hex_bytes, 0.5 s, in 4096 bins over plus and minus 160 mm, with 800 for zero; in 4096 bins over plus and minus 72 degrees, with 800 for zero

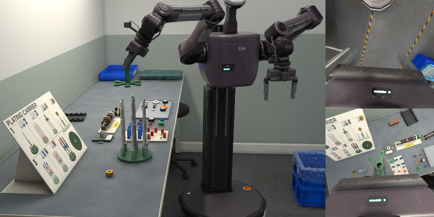R -158 283 1614, -54 82 18, 30 0 95, 21. L 495 428 1621, 0 100 0, 99 0 16, 110. Base. Camera 659, 0 28 96, 100 1 0

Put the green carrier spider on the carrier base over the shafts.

51D53A6187B47FB871FEE7FC7FC801800800800000800800800
